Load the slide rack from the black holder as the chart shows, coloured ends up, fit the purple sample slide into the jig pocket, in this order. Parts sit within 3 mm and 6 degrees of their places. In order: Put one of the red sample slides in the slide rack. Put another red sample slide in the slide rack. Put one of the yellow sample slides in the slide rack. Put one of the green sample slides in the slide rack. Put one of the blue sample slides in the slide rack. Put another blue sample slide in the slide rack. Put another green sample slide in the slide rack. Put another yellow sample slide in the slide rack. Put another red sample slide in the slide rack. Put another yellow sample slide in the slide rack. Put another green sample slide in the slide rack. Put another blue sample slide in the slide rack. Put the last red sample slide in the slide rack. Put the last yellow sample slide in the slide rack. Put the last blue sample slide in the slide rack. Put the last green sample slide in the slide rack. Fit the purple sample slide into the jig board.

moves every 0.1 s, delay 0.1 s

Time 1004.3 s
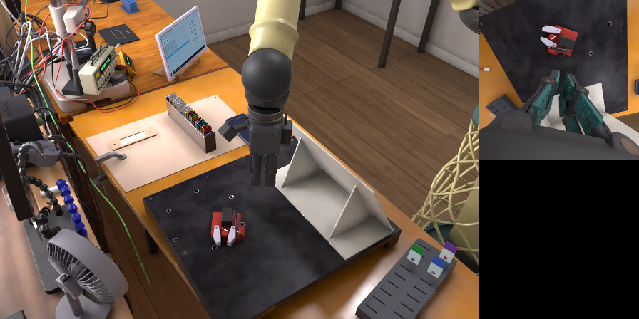C543 R509659405499600501507499600012e537538503

R524502456499512500500e505493457
R524501457499511500500
R525502456499511500500e509496456
R525501455499511500500
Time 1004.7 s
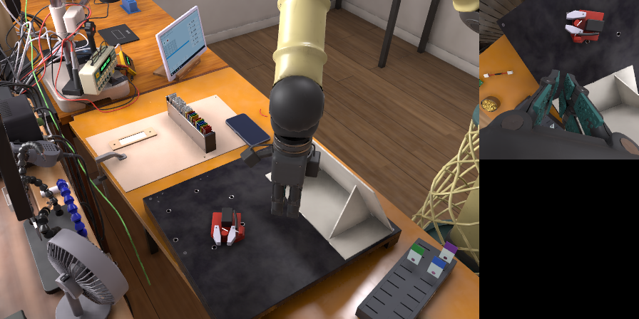C543 R519660386500600500525500597012e540534483

R526501454499511500500e512498455
R529502455500510500500
R532504460500510500500e515498458
R536503466499510500500
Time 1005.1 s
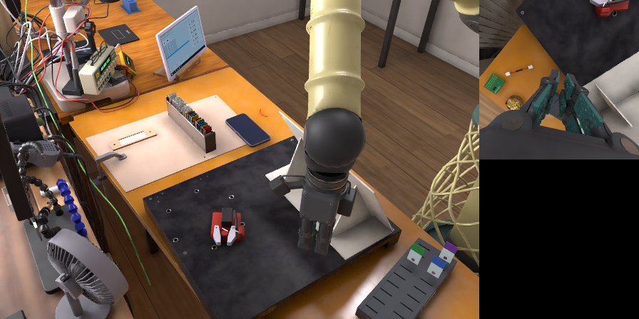C543 R531661366500600501540500592012e545533462

R542502478499510500500e519491472
R546502489499509500500
R549502500499508500500
R550503509500508500500e524480490
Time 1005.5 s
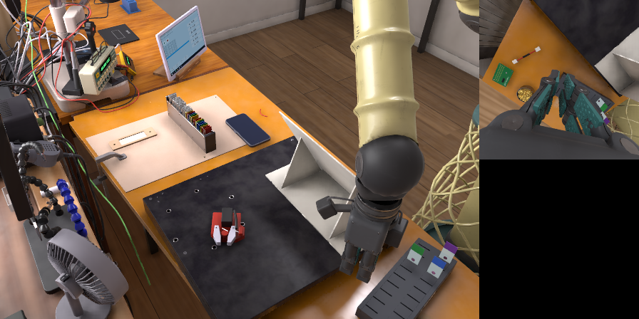C543 R548662355499600500553500585012e554529449

R550503517500508500500
R547504522500508499500e524479497
R546504525500507499500
R545505525500506499500e526480495
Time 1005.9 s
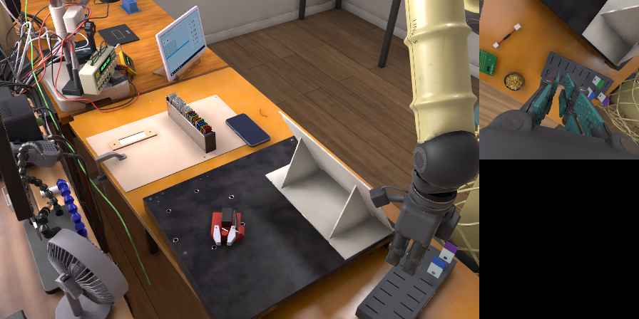C543 R570664362499600500563501577012e566519445

R543507525500505500500e525483493
R540510524500505500500
R533516520500504499500
R525520514e524498477
